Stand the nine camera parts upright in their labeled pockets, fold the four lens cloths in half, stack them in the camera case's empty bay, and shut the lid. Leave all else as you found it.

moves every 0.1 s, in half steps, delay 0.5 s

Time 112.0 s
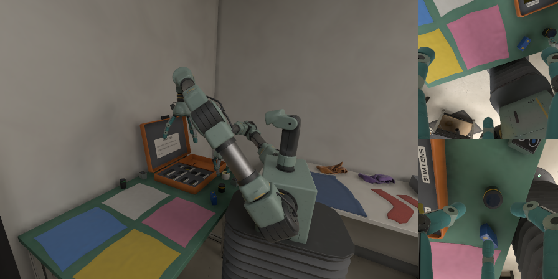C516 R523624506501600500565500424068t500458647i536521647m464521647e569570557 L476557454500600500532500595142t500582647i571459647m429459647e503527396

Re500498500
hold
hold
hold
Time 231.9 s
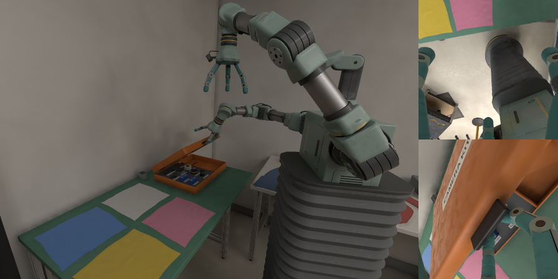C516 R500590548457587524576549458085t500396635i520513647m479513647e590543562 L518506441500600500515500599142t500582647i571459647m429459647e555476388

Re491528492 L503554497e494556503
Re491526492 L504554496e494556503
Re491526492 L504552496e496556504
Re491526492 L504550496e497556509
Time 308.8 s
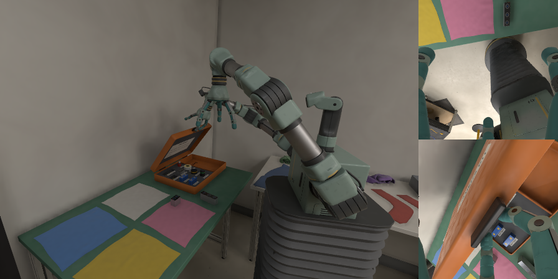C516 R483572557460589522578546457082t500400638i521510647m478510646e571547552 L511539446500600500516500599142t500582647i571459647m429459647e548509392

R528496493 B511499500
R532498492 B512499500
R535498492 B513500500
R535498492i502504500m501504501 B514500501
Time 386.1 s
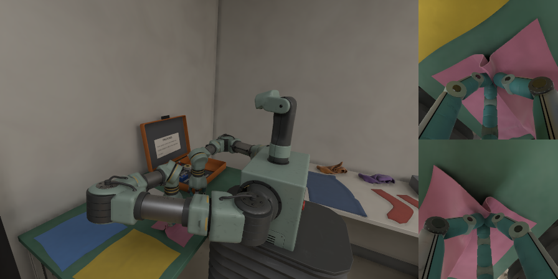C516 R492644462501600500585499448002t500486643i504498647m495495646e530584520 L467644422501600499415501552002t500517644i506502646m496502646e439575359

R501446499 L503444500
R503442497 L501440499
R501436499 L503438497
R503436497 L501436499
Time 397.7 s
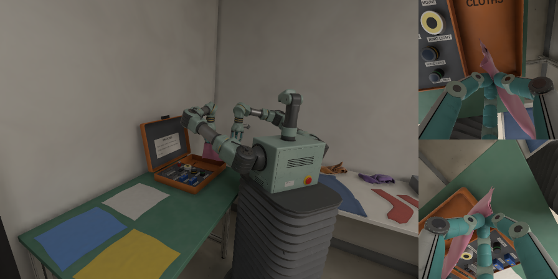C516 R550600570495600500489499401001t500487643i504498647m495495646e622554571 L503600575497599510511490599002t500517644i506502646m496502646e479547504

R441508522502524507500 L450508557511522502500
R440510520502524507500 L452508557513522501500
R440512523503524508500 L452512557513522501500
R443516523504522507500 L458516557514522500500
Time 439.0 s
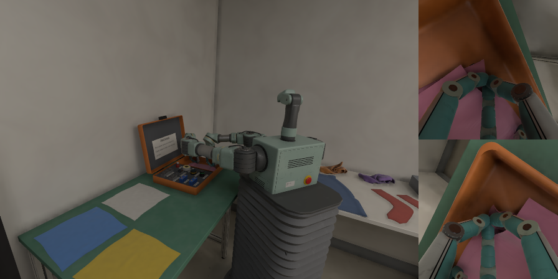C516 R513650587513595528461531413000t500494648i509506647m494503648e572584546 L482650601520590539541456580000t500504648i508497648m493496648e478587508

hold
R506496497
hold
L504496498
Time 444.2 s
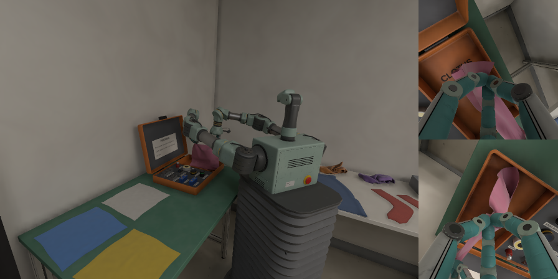C516 R515608585490599511456506410000t500495648i509506647m494503648e588559559 L480608602507592538541462583000t500504648i508497648m493496649e480561509

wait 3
R504496498 L503496497
R506488497e491500495 L504488496e506496508
R504474496e491486495 L504474496e506482508
R504456496e491468495 L504454496e509464508
R506440497e488452492 L503438497e510452510
R506436497e490448490 L504436498e512450511
R506444497e490452493 L504442498e509454511
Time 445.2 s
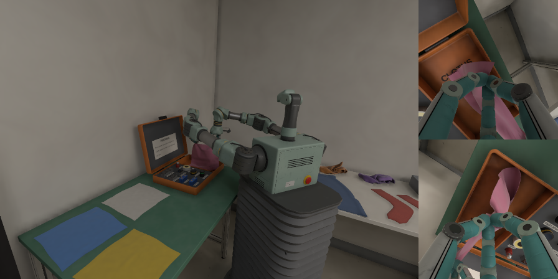C516 R515608585490599511456505410000t500495648i509506647m494503648e588559559 L480608602507592538541462583000t500504648i508497648m493496649e481561509

R504446498e491452495 L504446498e507454510
R504446498e491450495 L503446497e507452510
R504446498e491452495 L503446497e507452510
R506448497e491454495 L504448496e507454510
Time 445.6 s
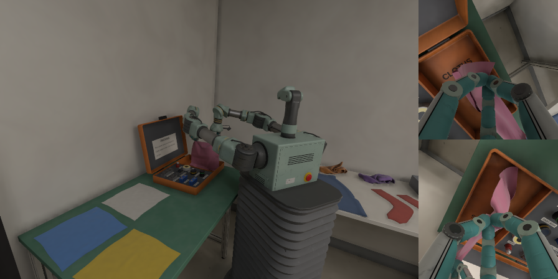C516 R514602585490599511456505410000t500495648i509506647m494503648e588554559 L479602602507592538541462583000t500504648i508497648m493496649e481555508

R506450497e491458495 L504450496e507458510
R506454497e491460495 L503452497e507460510
R504462498e493466499 L504460498e506466508
R504476498e493476499 Le505476510
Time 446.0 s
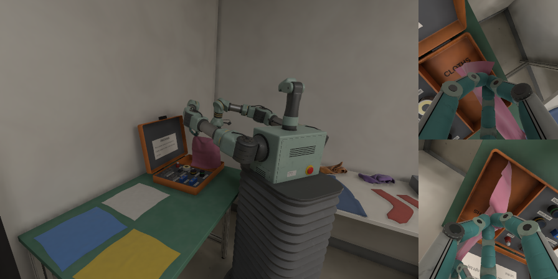C516 R515593585490599511456505410000t500495648i509506647m494503648e588545558 L480593602507592538541462583000t500504648i508497648m493496649e481546509

hold
R506498497
hold
hold
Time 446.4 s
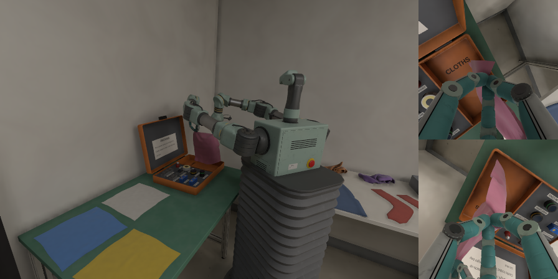C516 R515584585490599511456505410000t500495648i509506647m494503648e588537558 L479584602507592538541462583000t500504648i508497648m493496649e481538509

L504494496
hold
hold
hold
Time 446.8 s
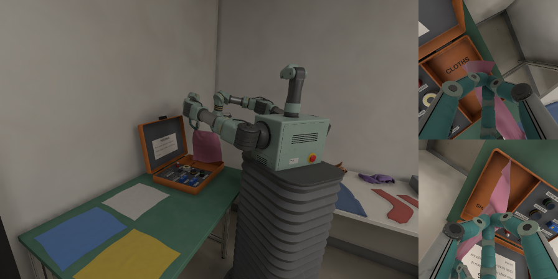C516 R514582585490599511456505410000t500495648i509506647m494503648e588533559 L480582602507592538541462583000t500504648i508497648m493496649e481534509

hold
hold
hold
hold
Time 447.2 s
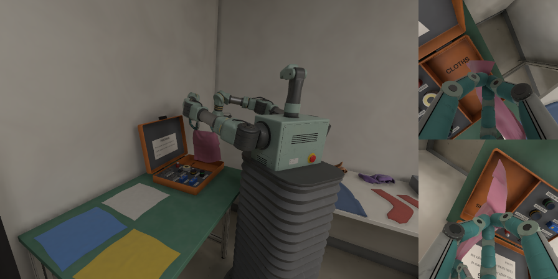C516 R514582585490599511456505410000t500495648i509506647m494503648e588533559 L480582602507592538541462583000t500504648i508497648m493496649e481534509

hold
hold
hold
hold
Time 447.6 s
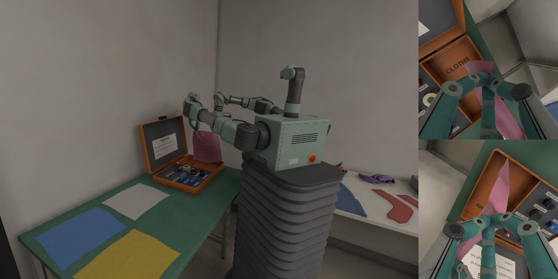C516 R514582585490599511456505410000t500495648i509506647m494503648e588533559 L480582602507592538541462583000t500504648i508497648m493496649e481534509

hold
hold
hold
hold
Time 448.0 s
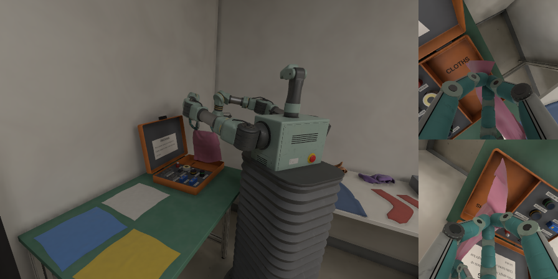C516 R514582585490599511456505410000t500495648i509506647m494503648e588533559 L479582602507592538541462583000t500504648i508497648m493496649e481534509

hold
hold
hold
hold
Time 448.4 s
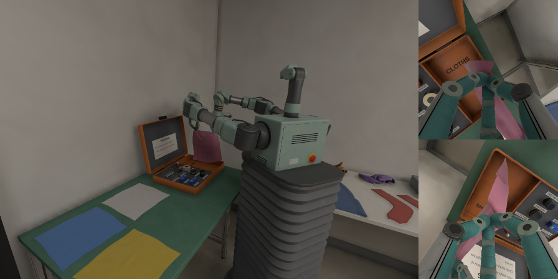C516 R514582585490599511456505410000t500495648i509506647m494503648e588533559 L479582602507592538541462583000t500504648i508497648m493496649e481534509

hold
hold
hold
hold
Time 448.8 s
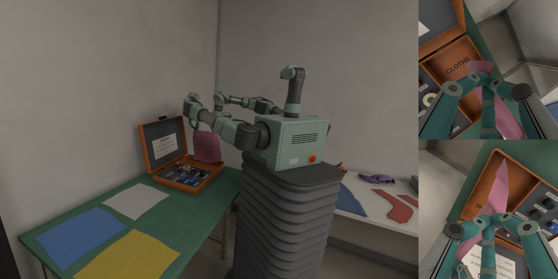C516 R514582585490599511456505410000t500495648i509506647m494503648e588533559 L479582602507592538541462583000t500504648i508497648m493496649e481534509

hold
hold
hold
R503498497
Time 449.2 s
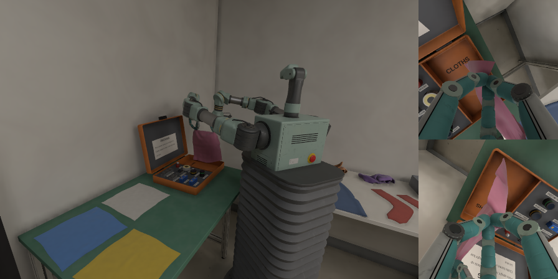C516 R514582585490599511456505410000t500495648i509506647m494503648e588533559 L480582602507592538541462583000t500504648i508497648m493496649e481534509

R503500497 L503498497
R501502499 L501498499
R501506499 L500500497
R500506497 L500500497
R500508497 L499500499
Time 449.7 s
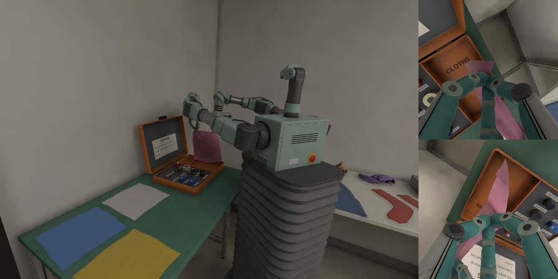C516 R514582585490599511456505410000t500495648i509506647m494503648e588533559 L480582602507592538541462583000t500504648i508497648m493496649e481534509

R497508497 L497500497
R497510497 L499502499
R496510499 L497502497
R499510499500502500500 L497502497
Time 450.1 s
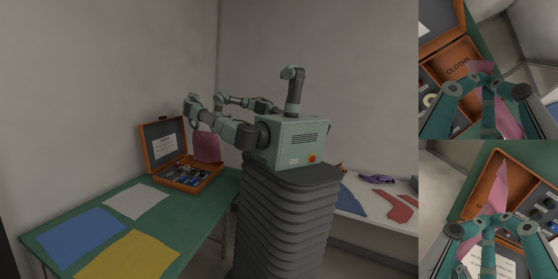C516 R514582585490599511456505411000t500495648i509506647m494503648e588534559 L479582602507592538541462583000t500504648i508497648m493496649e481534509

R499508499 L499500499
R499508499 L499500499
R499506499 L500500497501500501500
R500506497 L500500497
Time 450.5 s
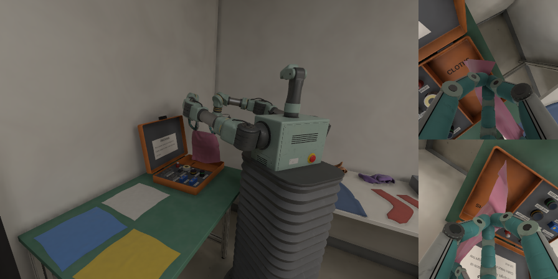C516 R513584585490599511456505410000t500495648i509506647m494503648e586535558 L478583602507592538541462583000t500504648i508497648m493496649e481535509

R501504496
R503502497
R504500498
hold
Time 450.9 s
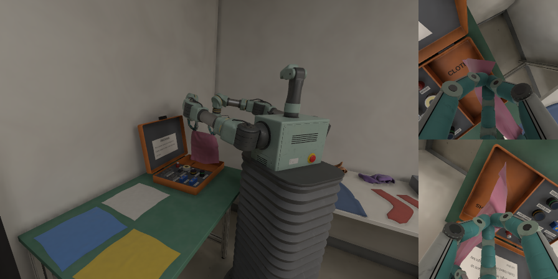C516 R512586586490599511455505411000t500495648i509506647m494503648e585536557 L477583602507592538541462583000t500504648i508497648m493496649e481535509

hold
hold
hold
hold
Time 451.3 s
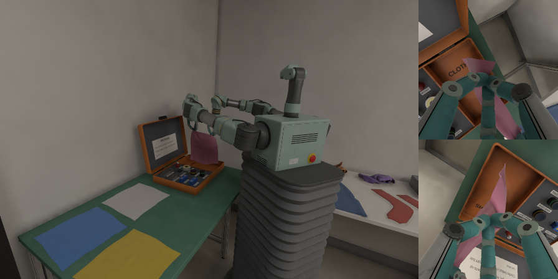C516 R511587586490599511455505411000t500495648i509506647m494503648e584537556 L477584602507592538541462583000t500504648i508497648m493496649e481536509

R507498496
hold
hold
hold
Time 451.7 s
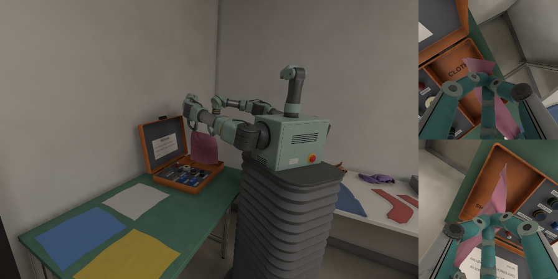C516 R511587586490599511455505411000t500495648i509506647m494503648e584537556 L477584602507592538541462583000t500504648i508497648m493496649e481536509

hold
hold
hold
R504502498 L503502497
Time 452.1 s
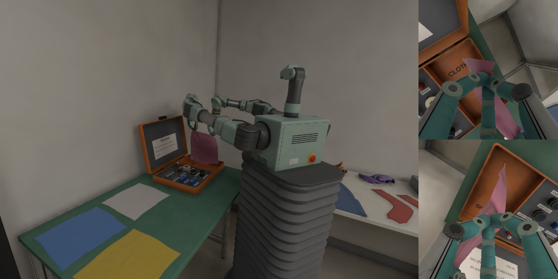C516 R511588586490599511455505411000t500495648i509506647m494503648e584537557 L477584602507592538541462583000t500504648i508497648m493496649e481536509

R504508498 L501508499
R504514498 L501514499
R503518497 L501518499
R503522494 L501522496
R500526492499500501500 L500524492
R498528487 L497528486
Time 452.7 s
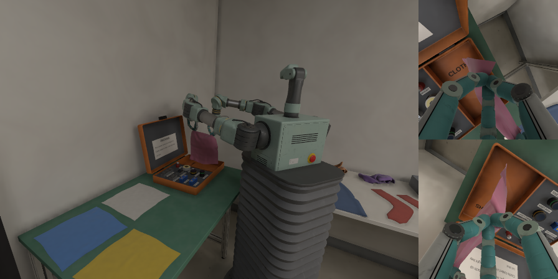C516 R511588586490599511455505411000t500495648i509506647m494503648e584537557 L477584602507592538541462583000t500504648i508497648m493496649e481536509

R497528483496500502500 L495528482
R496528480 L494528478499500501500
R495528476 L494528478496500502500
R495528476499500501500 L492526476494500503500
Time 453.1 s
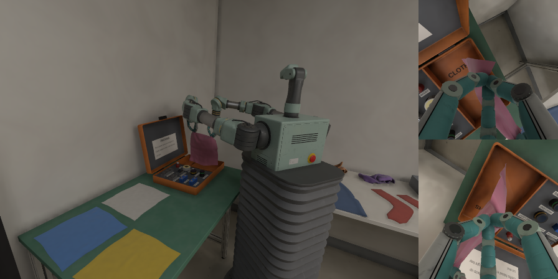C516 R511591586490599511455505411000t500495648i509506647m494503648e584539557 L476587603507592539541462583000t500504648i508497648m493496649e480538509

R493526475499500501500 L492526476493500502500
R493526475497500503500 L492524473493500502500
R493526475 L492526473493500502500
R493524475 L492524473494502503500
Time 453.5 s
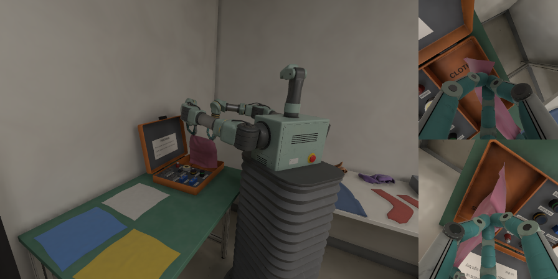C516 R509596584489599509455504411000t500495648i509506647m494503648e584542557 L475592601507592538541462583000t500504648i508497648m493496649e477540507

R492526473497500500500 L491526475494500503500
R492526473 L491524475493500502500
R492526473496500502500 L491526475492500503500
R493524475 L492524476492500503500
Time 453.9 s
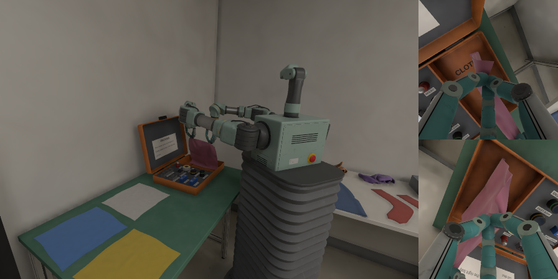C516 R507601580489599508455502411000t500495648i509506647m494503648e583546557 L473597597506593535542466584000t500504648i508497648m493496649e475542505

R493526475497500503500 L493524475492500503500
R493526475 L493524475492500503500
R493526475497500503500 L493524475492500503500
R493526475 L492526476492502503500
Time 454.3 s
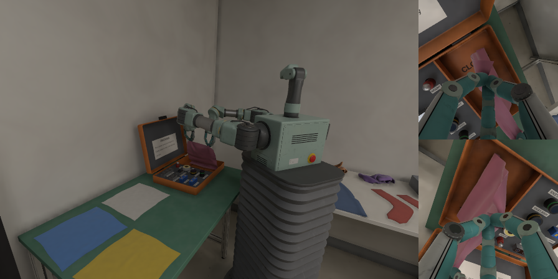C516 R505606576488599507455501411000t500495648i509506647m494503648e582549556 L471602593505595532542469585000t500504648i508497648m493496649e473544503

R493524475497500503500 L491526475492500503500
R492524473 L491526475492500503500
R493524475497500503500 L492524473492500503500
R493524475 L494522478492500503500
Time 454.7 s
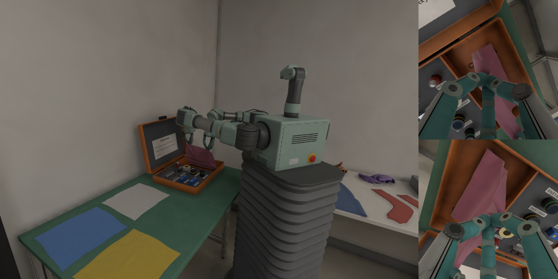C516 R504610573487599506455499411000t500495648i509506647m494503648e581552556 L469606589504596527543474586000t500504648i508497648m493496649e472545502

R495520479497500503500 L495520479
R496518480 L497516483494500503500
R498514485 L497514483494500503500
R498510487500500503500 L498510487
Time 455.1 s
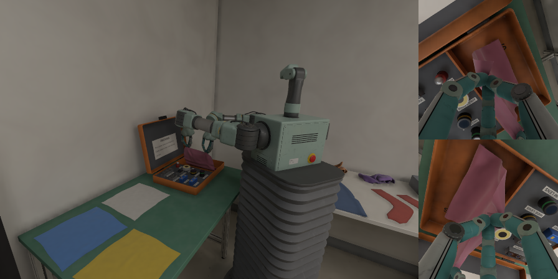C516 R501615568486599504455497411000t500495648i509506647m494503648e580556555 L467612585502598522544479588000t500504647i508497648m493496649e472547501

R500508489 L498508490
L501502493499500501500
hold
hold
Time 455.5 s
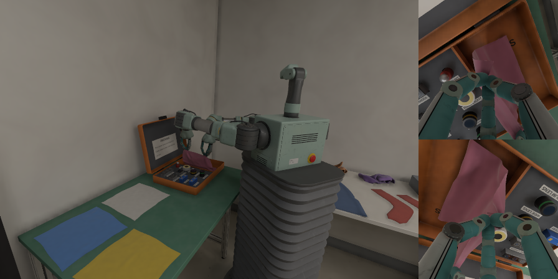C516 R500620565485599503455495411000t500495648i509506647m494503648e579559554 L465616582501598518544483588000t500504647i508497648m493496649e471548500

hold
hold
R506502497 L503502497
R504506496 L504506496
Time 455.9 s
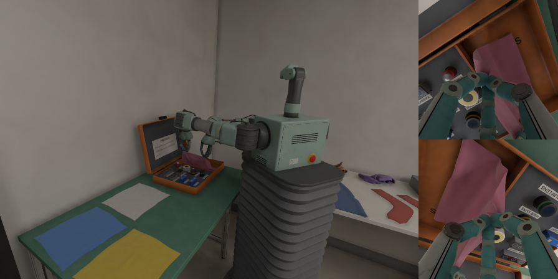C516 R499622563484599503455495411000t500495648i509506647m494503648e579561554 L464618580500599516544486589000t500504647i508497648m493496649e471549500

R505512494 L504512496
R505514494 L505514494
R505518494 L505518494500502500500
R505520494 L505522494
R508524494500502500500 L507526496
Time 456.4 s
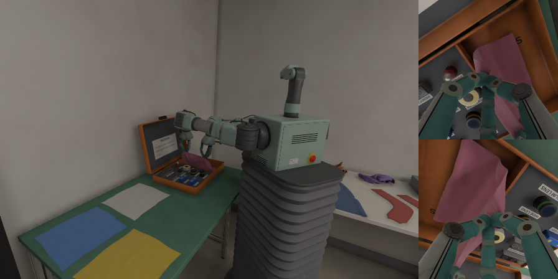C516 R499622563484599503455495411000t500495648i509506647m494503648e579561554 L464618580499599516544486589000t500504647i508497648m493496649e471548500

R510526495 L508528497
R513526501501502499500 L513528501501500499500
R516524504 L516526507504500498500
R516522507504500498500 L519524512504502498500
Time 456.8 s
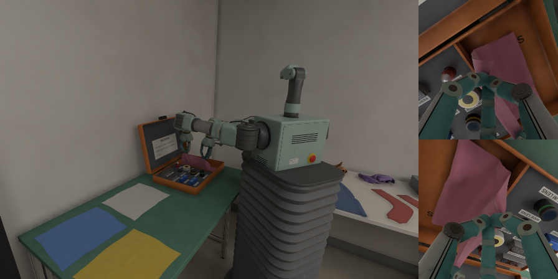C516 R499625562484599503455495411000t500495648i509506647m494503648e579563554 L465621579500599516545486588000t500504647i508497648m493496649e470550500

R517520508504500498500 L519524515504502498500
R517518511504502498500 L520522516504502498500
R517516514504502498500 L519520518504500498500
R519516515504502498500 L519518518506500497500
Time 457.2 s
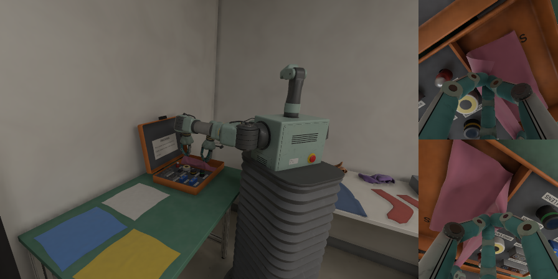C516 R500630562484599503454495411000t500495648i509506647m494503648e580566554 L466626579500599516545486588000t500504647i508497648m493496649e470553500

R516514515506500497500 L518518519506500497500
R516512515 L519514518
R515510514504500498500 L518512516506502500500
R515510511504502498500 L515510514
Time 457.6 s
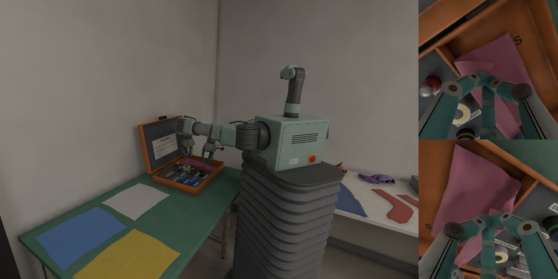C516 R502634564485599505454498411000t500495648i509506647m494503648e581568554 L468631582502598518546483587000t500504647i508497648m493496649e472556502

R513508509 L513508512
R510504507 L512504511503500500500
R509502505501500499500 L510502507
L506500503501500499500
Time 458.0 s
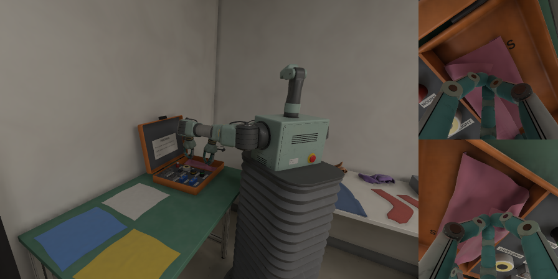C516 R505637567487599508454501411000t500495648i509506647m494503648e582569555 L471634586503598521545480587000t500504647i508497648m493496649e474560504

hold
R504498498
hold
hold
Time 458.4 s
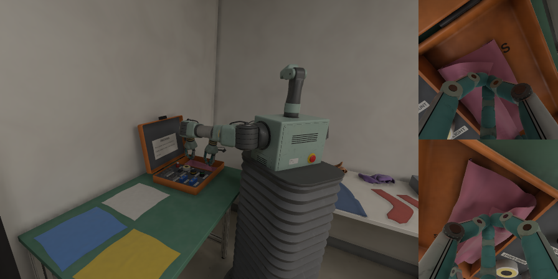C516 R506638569487599510453502412000t500495648i509506647m494503648e583570556 L473636589503597523546478586000t500504647i508497648m493496649e476561506

R506498500 L504500498
R509500503 L507502501
R509502505503500500500 L507504504503500500500
R510504507 L509506505
R510506510 L510508507
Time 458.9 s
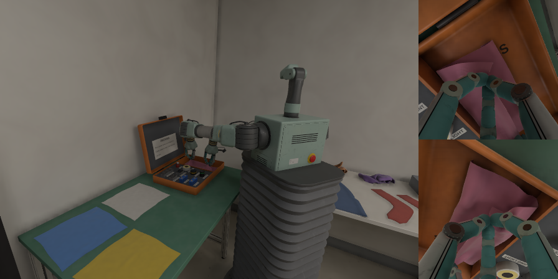C516 R506639569488599510453503412000t500495648i509506647m494503648e583570556 L473636589504597523546478586000t500504647i508497648m493496649e476562506

R512508511501502499500 L512510508503500500500
R513508512 L512510511503502500500
R515510514504502498500 L512512511
R515510514 L513514512504502498500
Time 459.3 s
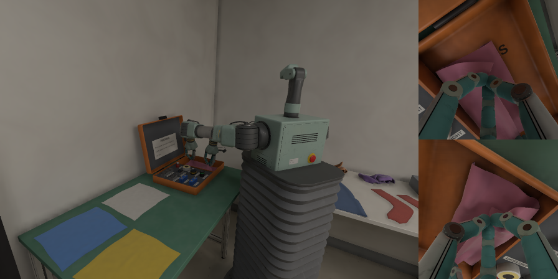C516 R507639570488599510453504412000t500495648i509506647m494503648e584570556 L473637590504597524546477586000t500504647i508497648m493496649e477563507

R515512514504500498500 L515516511
R515510514 L513514512
R515510514504500498500 L512514511503500500500
R513510512504500498500 L512514511
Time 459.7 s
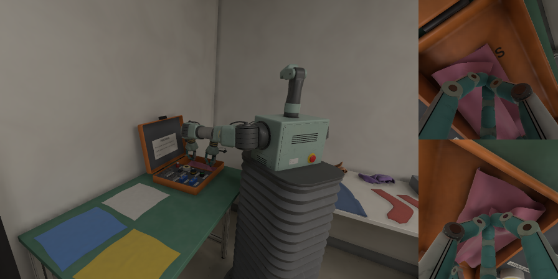C516 R508641572489599511453505412000t500495648i509506647m494503648e584571556 L475640592505597525546476585000t500504647i508497648m493496649e478564508

R512510511504500498500 L512514508
R510508510 L510510507501500499500
R510506507 L509506505
R509504505501500499500 L509504503
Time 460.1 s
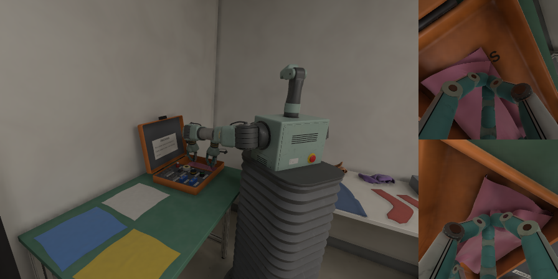C516 R510644575490599513452507412000t500495648i509506647m494503648e585572557 L476643594506596526546474585000t500504647i508497648m493496649e481567510

L507502501
R506500500
R504498498 L504498498
hold
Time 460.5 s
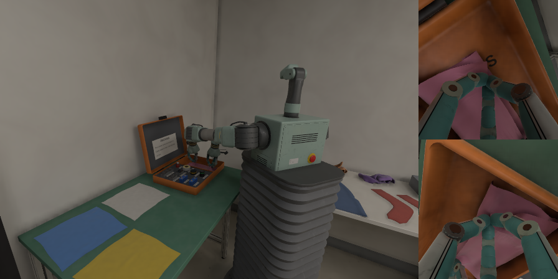C516 R511646577491598515452509412000t500495648i509506647m494503648e586573557 L477646596506596527546473585000t500504647i508497648m493496649e484569512

hold
L504496496
hold
hold
